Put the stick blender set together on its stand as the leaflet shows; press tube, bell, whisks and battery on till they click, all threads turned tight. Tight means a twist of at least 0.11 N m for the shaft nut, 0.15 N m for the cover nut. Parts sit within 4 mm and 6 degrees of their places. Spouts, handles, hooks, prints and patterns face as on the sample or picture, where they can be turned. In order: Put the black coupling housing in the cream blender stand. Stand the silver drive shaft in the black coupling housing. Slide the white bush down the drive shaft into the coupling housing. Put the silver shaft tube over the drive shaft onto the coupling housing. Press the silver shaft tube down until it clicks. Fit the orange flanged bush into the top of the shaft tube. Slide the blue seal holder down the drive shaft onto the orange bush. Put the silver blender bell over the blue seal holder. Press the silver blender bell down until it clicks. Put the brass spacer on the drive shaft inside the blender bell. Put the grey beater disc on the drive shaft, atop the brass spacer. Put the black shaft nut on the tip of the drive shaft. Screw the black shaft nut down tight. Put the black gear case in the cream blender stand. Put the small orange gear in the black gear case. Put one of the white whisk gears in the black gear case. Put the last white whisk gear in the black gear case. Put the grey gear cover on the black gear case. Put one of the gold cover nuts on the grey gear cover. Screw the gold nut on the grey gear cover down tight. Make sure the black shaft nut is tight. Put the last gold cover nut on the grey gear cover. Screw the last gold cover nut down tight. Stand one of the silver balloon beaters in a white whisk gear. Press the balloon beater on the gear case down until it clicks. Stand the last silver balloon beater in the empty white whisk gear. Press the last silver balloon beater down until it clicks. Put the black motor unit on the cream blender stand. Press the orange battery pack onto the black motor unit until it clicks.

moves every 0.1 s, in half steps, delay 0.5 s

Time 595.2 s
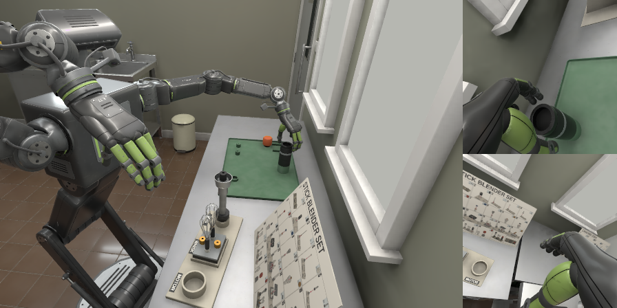C531 R455569352499600500592501460096t515488623i521606624m504606625r487607622l472604602e357524344 L565645516498600500437499578071t515497624i524410625m506410625r490460566l478461559e480584546

Lt500488500i500513500m500512500
Lt500488500i500513500m500512500
Lt500489500i500505500m500506500
Lt500502500m500505500
Lt500495500i500503500m500503500
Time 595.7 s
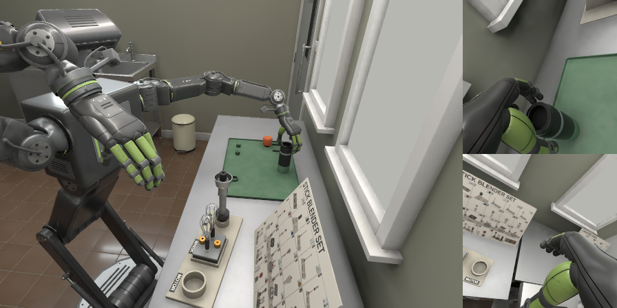C531 R455569352499600500592501460096t515488623i521606624m504606625r487607622l472604602e357524344 L565646516498600500437499578071t515497624i524410625m506410625r490460566l478461559e480585546

Lt501487498i499508499m500506498r500500497l501500498
L497498500t501479497i499510499m500509498
Lt501481497r500500497l501499497
Lt501479496i499512498m500511497r500500497l501500497
hold
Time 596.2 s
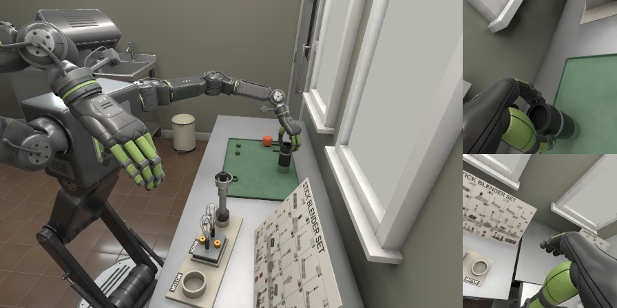C531 R455569352499600500592501460096t515488623i521606624m504606625r487607622l472604602e357524344 L565646516498600500437499578050t515487625i524422625m506422626r490460566l478461559e480585546

Lr500500497l500500498
hold
L499494499m500511498r500500497l500500498
L499478499e500486503
Re501498499 L497458494r499499498l500499498e497478503
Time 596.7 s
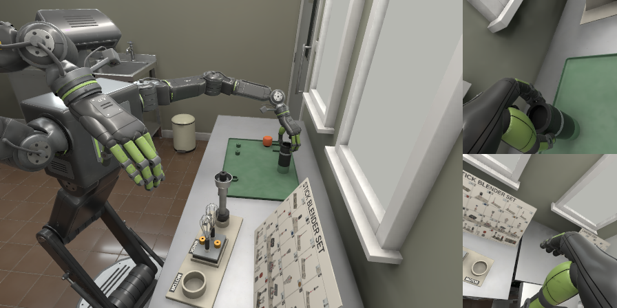C531 R455569352499600500592501460096t515488623i521606624m504606625r487607622l472604602e357524344 L565646516498600500437499578048t516485624i524423625m506423625r491460561l479461555e480585546

L493440473
L486434449500504500500
L481432425499506499500r500499499l500499499
L478440408500508500500
L477446401500508500500
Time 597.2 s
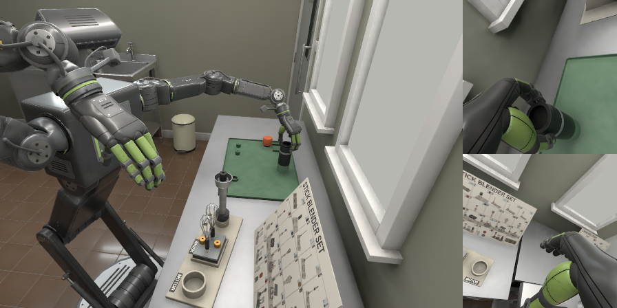C531 R456569353499600500592501460096t515488623i521606624m504606625r487607622l472604602e358524344 L566643516498600500437499578048t516485624i524423625m506423626r491460558l479460553e480582546

L477450401500508500500r500498499l500499499e511472480
L474450404500508500500
L470448403500508500500
L467450403500508500500
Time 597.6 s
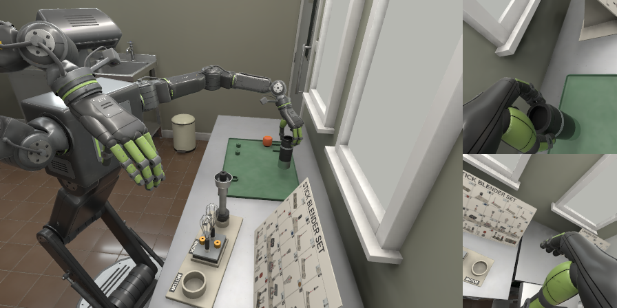C531 R455569352499600500592501460096t515488623i521606624m504606625r487607622l472604602e357524344 L562631501498600500440499580048t515485624i524423625m506423626r490459557l478459552e480578546

L466452404499508499500
L464454403499508499500e518472465
L461454403499508501500e518466459
L459454405500508500500e518468456
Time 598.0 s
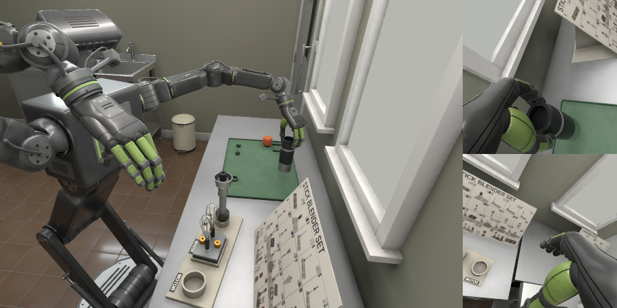C531 R455569352499600500592501460096t515488623i521606624m504606625r487607622l472604602e357524344 L557621480498600500445499584048t515485624i524423625m506423626r490457556l478458551e483573541

L457456407500506500500e517472455
L454458407500506500500e515468450
L452458407500508500500
L449460407499508499500
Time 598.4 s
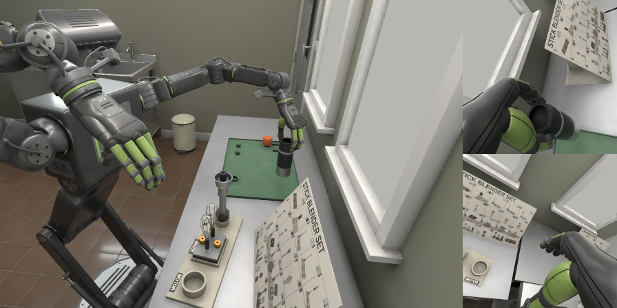C531 R455569352499600500592501460096t515488623i521606624m504606625r487607622l472604602e357524344 L550613459498600500451499587048t515485624i524423625m507423626r490457556l478458551e487567534

L447462411499508499500
L443464413499508501500e508472443
L440468413499508501500e504466439
L439470414500508500500e503470438
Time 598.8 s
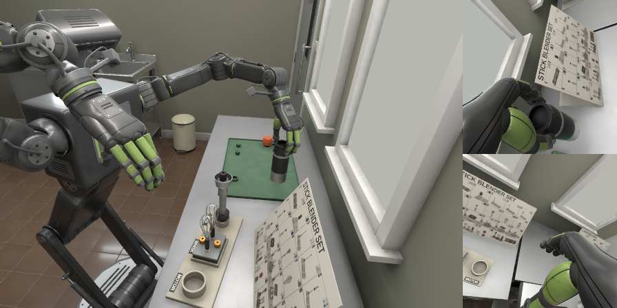C531 R455570352499600500592501460096t515488623i521606624m504606625r487607622l472604602e357524344 L540605439498600501455498590048t515485624i524423625m507423626r490457556l478458551e490560523

L436474417500508500500e501474436
L433476417499508499500e497474435
L430482420499506499500e496478434
L428488420500506500500e493480434
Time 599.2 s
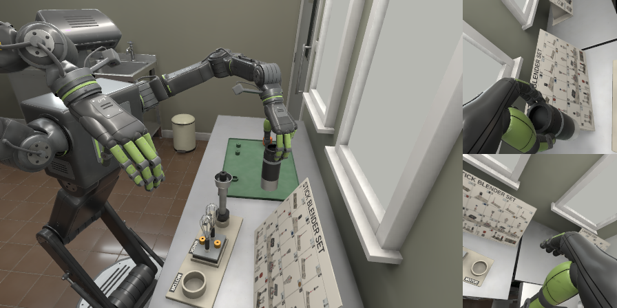C531 R455570352499600500592501460096t515488623i521606624m504606625r487607622l472604602e357524344 L528598419498600500461499592048t515485624i524423625m507423626r490457556l478458551e492554511

L426492421499508501500e490482431
L425502425499508501500e488486432
L425512428499508499500
L423524432499508499500
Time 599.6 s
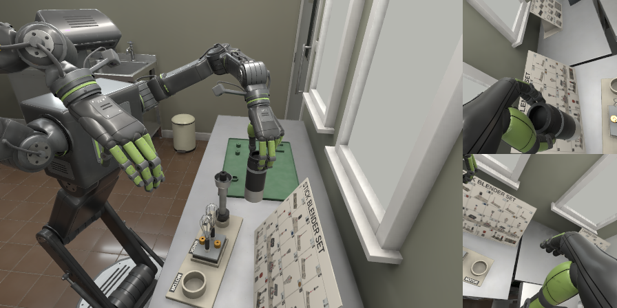C531 R455570352499600500592501460096t515488623i521606624m504606625r487607622l472604602e357524344 L514595400498600501466498594048t515485624i524423625m507423626r490457556l478458551e491549497

L426538438500508500500
L435554446500508500500e488510438
L442568454499508501500e490516442
L453580465499508501500e496528451
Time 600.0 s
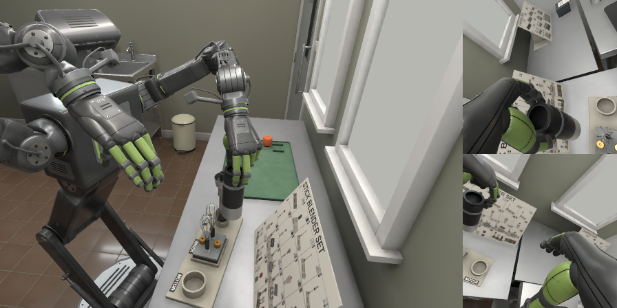C531 R455570352499600500592501460096t515488623i521606624m504606625r487607622l472604602e357524344 L498596383498600501472498596048t515485624i524423625m507423626r490457556l478458551e489545483

L465590476499506499500e500534458
L476592487499506499500e504540465
L486584494499506501500e506540472
L493564499499506501500
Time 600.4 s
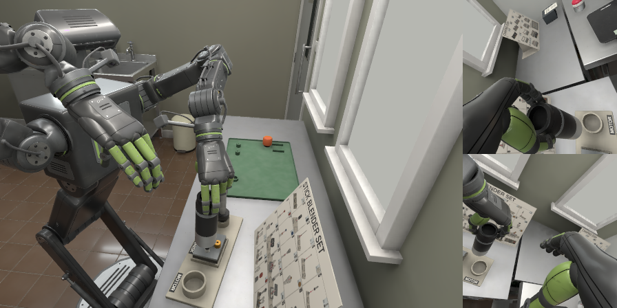C531 R455570352499600500592501460096t515488623i521606624m504606625r487607622l472604602e357524344 L483609370498600502478498597048t515485624i524423625m507423626r490457556l478458551e486548469

L494540500
L496516501499502499500
hold
hold
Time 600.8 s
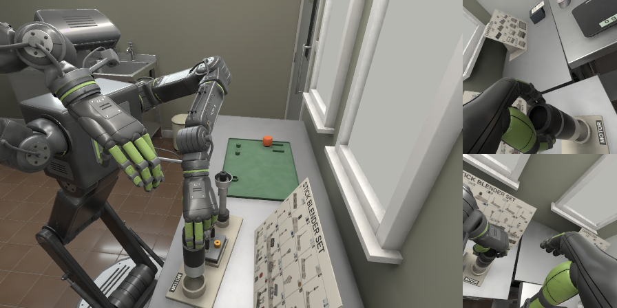C531 R455570352499600500592501460096t515488623i521606624m504606625r487607622l472604602e358524344 L477629366497600501482498598048t515485624i524423625m507423626r490457556l478458551e487556461

hold
hold
hold
L500494506
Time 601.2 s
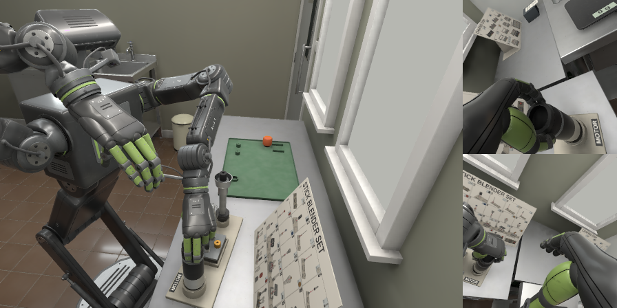C531 R455570352499600500592501460096t515488623i521606624m504606625r487607622l472604602e357524344 L477635365497600501484499599048t515485624i524423625m507423626r490457556l478458551e487559460

L500494508
hold
hold
hold
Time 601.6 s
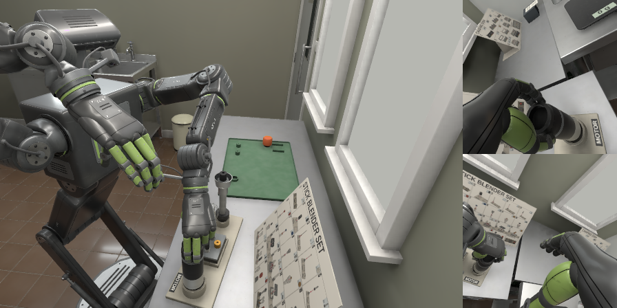C531 R455570352499600500592501460096t515488623i521606624m504606625r487607622l472604602e357524344 L477635365498600501484499599048t515485624i524423625m507423626r490457556l478458551e487559460

L496498504501500499500
L494502506500500497500
L496504504
L497506503
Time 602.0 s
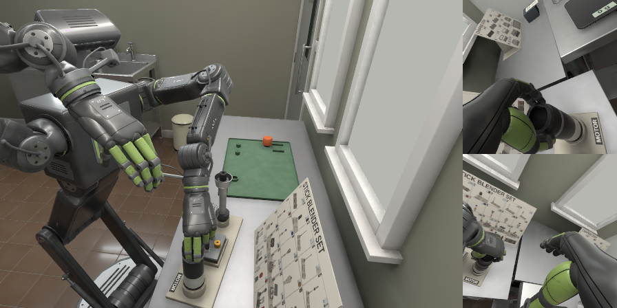C531 R455570352499600500592501460096t515488623i521606624m504606625r487607622l472604602e357524344 L477635366498600501484499599048t515485624i524423625m507423626r490457556l478458551e488559461

L497512503
L497518503
L499522504e508528497
L499522504e510534499
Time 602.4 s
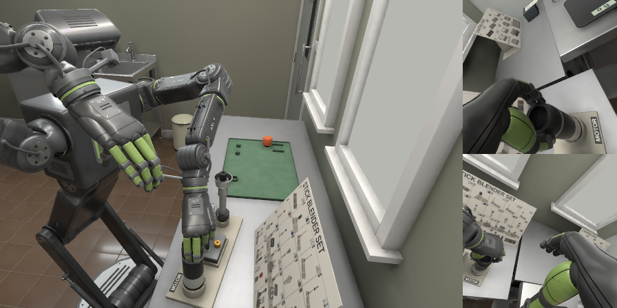C531 R455570352499600500592501460096t515488623i521606624m504606625r487607622l472604602e357524344 L477637366499600501484499599048t515485624i524423625m507423626r490457556l478458551e487559460

L499516504
L497508503
L497500503
hold
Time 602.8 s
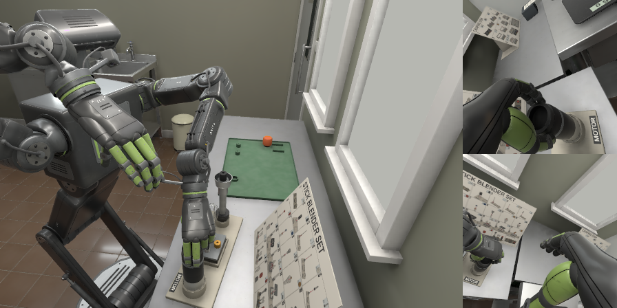C531 R455570352499600500592501460096t515488623i521606624m504606625r487607622l472604602e357524344 L476642366499600501484499599048t515485624i524423625m507423626r490457556l478458551e488562459

hold
hold
L500498503t501484498i499509499m500509498
Lt500495500i499503500m500503500
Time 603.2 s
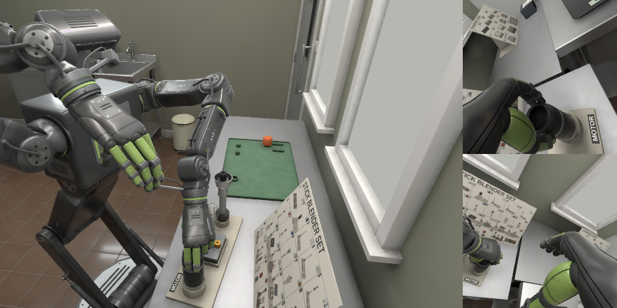C531 R455570352499600500592501460096t515488623i521606624m504606625r487607622l472604602e357524344 L476644366499600501484499599048t515485624i524423625m507423626r490457556l478458551e489565459

Lt500501500i500499500m500499500
L499494504t500503500i500497500m500497500
L499476504t500504500i500495500m500495500
L499454504t499508500i500491500m500490500r500502504l500502503
L500440508t499505500m500493500r500501504l500501503
L507434516t500503500r500502507l501502506
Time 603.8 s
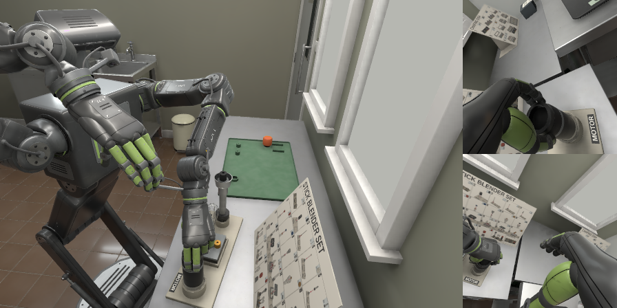C531 R455570352499600500592501460096t515488623i521606624m504606625r487607622l472604602e358524344 L476644366499600501484499599050t516487625i524422625m507422626r490457556l478458551e489565459

L528436537500498500500t500501500l501501503e507468544
L550446558i499500500r500500504e516476564
L565458570r500500502l500500502e521490578
L574470576500498500500r500500502e521502578
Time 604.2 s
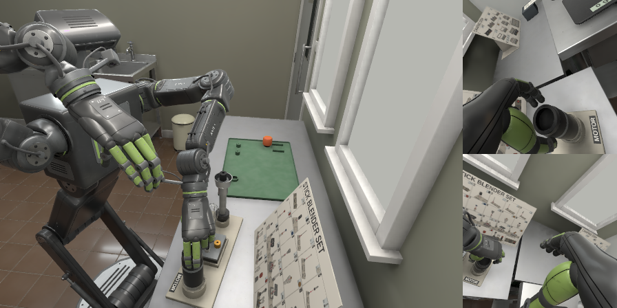C531 R455570352499600500592501460096t515488623i521606624m504606625r487607622l472604602e358524344 L477636367499600501484499599065t515494625i524414626m507413626r490459559l478459553e489561462

L575478575e519510575
L574484573500496500500r500500501l500500502e514514573
L572488575e512518571
L571490576501496501500e507518569
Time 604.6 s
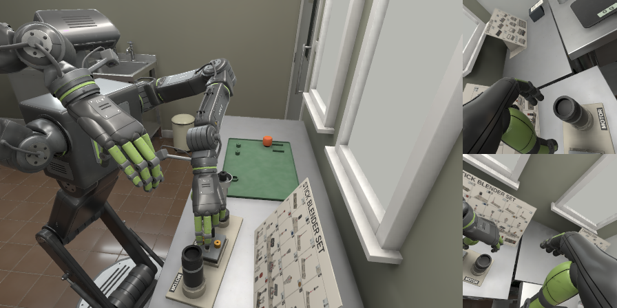C531 R455570352499600500592501460096t515488623i521606624m504606625r487607622l472604602e358524344 L486625377499600501483499599067t515495625i524412625m507413626r490459564l479460556e492556475

L571492579501494501500l501501501e503516568
L570494580500494500500e500518565
L568496582500494500500e497520565
L568498582500494500500e496520558
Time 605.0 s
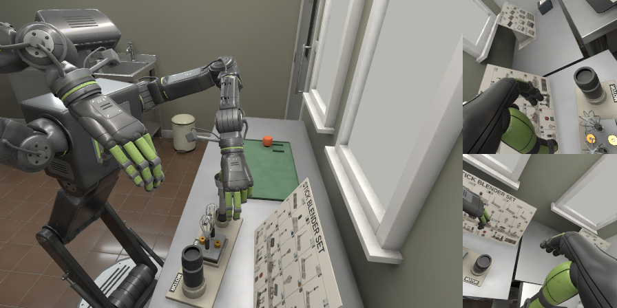C531 R455570352499600500592501460096t515488623i521606624m504606625r487607622l472604602e357524344 L503621393499600500481500598067t515495625i523413625m507413626r490459565l478460559e495559492

L567500583501492499500
L563502585501492499500
L560504587500490500500
L557504590500490500500e486512548
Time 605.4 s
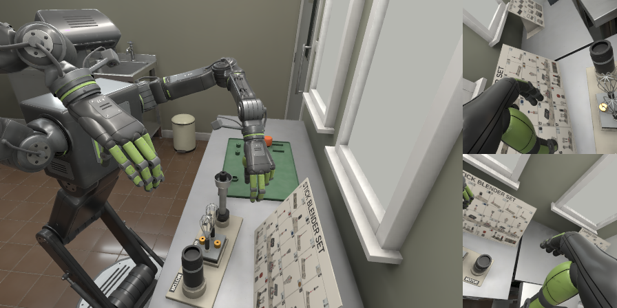C531 R455570352499600500592501460096t515488623i521606624m504606625r487607622l472604602e357524344 L519620410498600500477499597067t515495625i523413625m507413626r490459566l479461560e496563507

L551506590500490500500
L550506592500488500500
L547508592500488500500
L544510595501486499500
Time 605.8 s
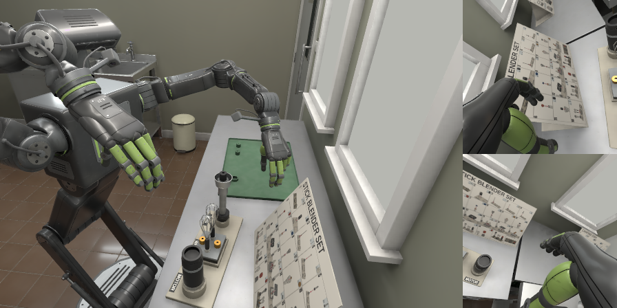C531 R455570352499600500592501460096t515488623i521606624m504606625r487607622l472604602e357524344 L534621428499600500471500596067t515495625i523413625m507413626r490459566l479461560e494568519

L540510596501486499500e480512540
L536512597500486500500e482510535
L531514596500484500500e479510535
L527516597500482500500
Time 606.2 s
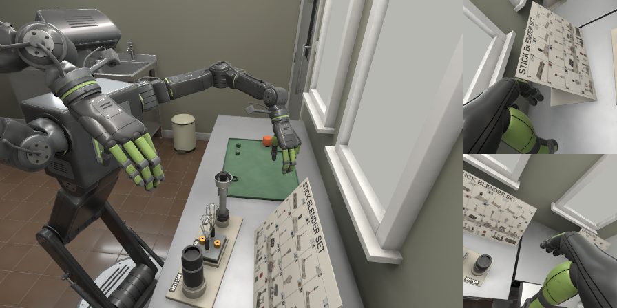C531 R455569352499600500592501460096t515488623i521606624m504606625r487607622l472604602e357524344 L545623448499600500463500593067t515495625i523413625m507413626r490459566l479461560e490571529

L524514600500482500500
L520516602501482499500
L517518602501480499500
L513520600500478500500
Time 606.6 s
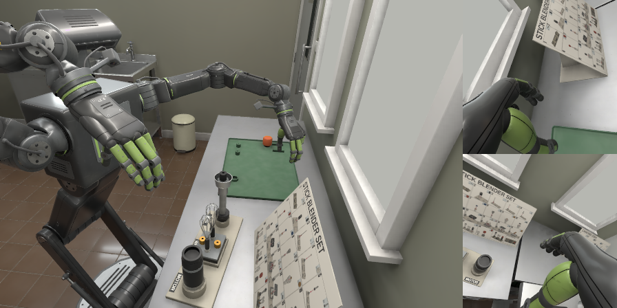C531 R455570352499600500592501460096t515488623i521606624m504606625r487607622l472604602e357524344 L554626469499600500453500588067t515495625i523413625m507413626r490459566l479461560e486574538

L509520602500478500500e475504528
L505520600501478499500e470504530
L502520600501476499500
L498524602500474500500
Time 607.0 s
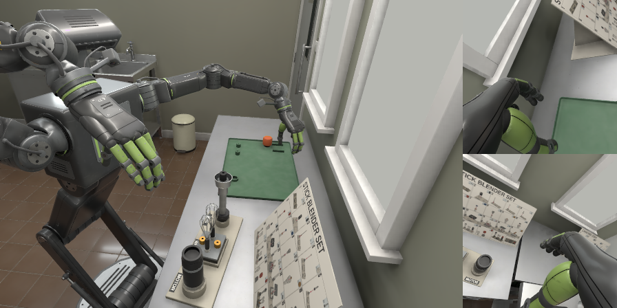C531 R455569352499600500592501460096t515488623i521606624m504606625r487607622l472604602e357524344 L559631492499600500440500580067t515495625i523413625m507413626r490459566l479461560e480578546

L496522600500472500500
L493524600500472500500
L490524600500472500500
L488526600501470499500
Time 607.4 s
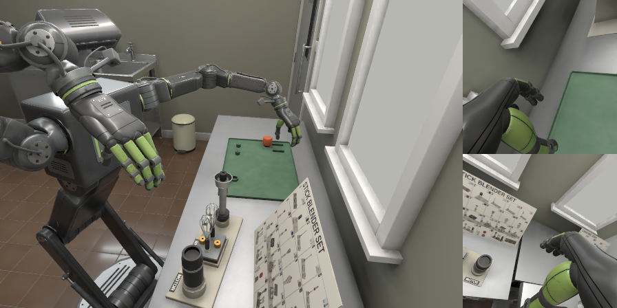C531 R455569352499600500592501460096t515488623i521606624m504606625r487607622l472604602e358524344 L561636514499600500427500569067t515495625i523413625m507413626r490459566l479461560e474580552

L485526598503468500500
L483526596500466500500
L482528598500466500500
L479532598501466499500
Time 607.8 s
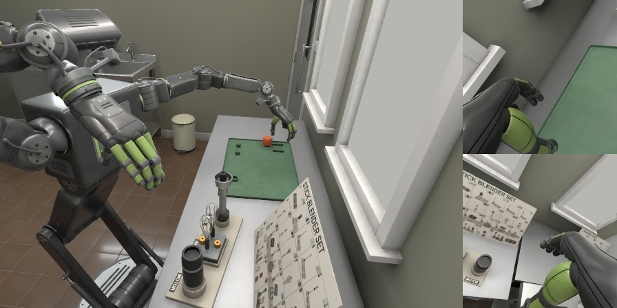C531 R455569352499600500592501460096t515488623i521606624m504606625r487607622l472604602e358524344 L561642537499600499414500552067t515495625i523413625m507413626r490459566l479461560e467583558

L480532588501466499500
L482530578500468500500
L485526555500474500500
L490520533501482499500
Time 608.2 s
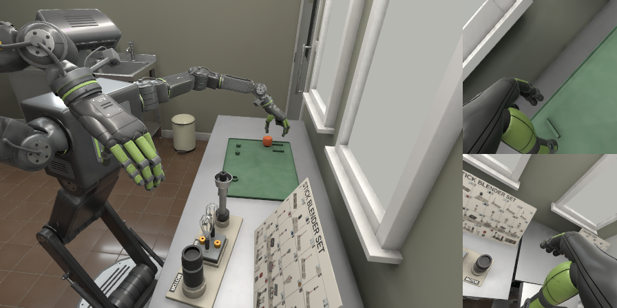C531 R455569352499600500592501460096t515488623i521606624m504606625r487607622l472604602e358524344 L558648559499600499404500528067t515495625i523413625m507413626r490459566l479461560e462585561

L494510514
L497502503501498501500
hold
hold
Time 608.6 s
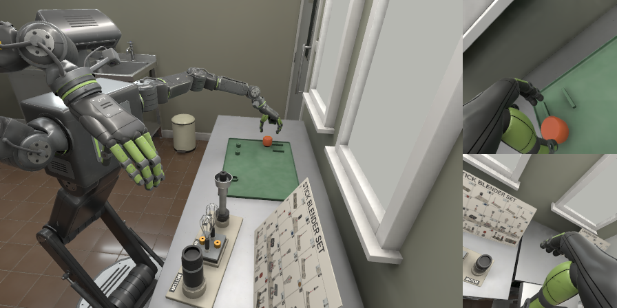C531 R455569353499600500592501460096t515488623i521606624m504606625r487607622l472604602e358524344 L554655576500600499400500505067t515495625i523413625m507413626r490459566l479461560e460586562

hold
hold
L499496496
L499496493
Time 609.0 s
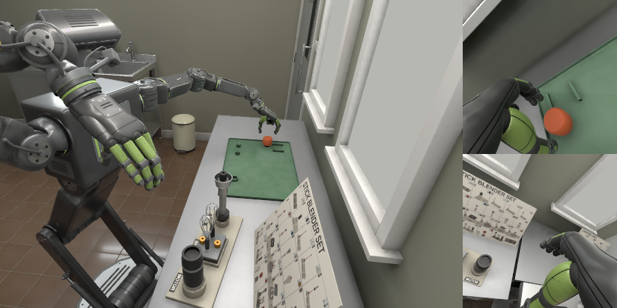C531 R455569352499600500592501460096t515488623i521606624m504606625r487607622l472604602e358524344 L554657578499600500400499501067t515495625i523413625m507413626r490459566l479461560e460586562

L497496494
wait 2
L500510497
L501524496499502499500
L501532496
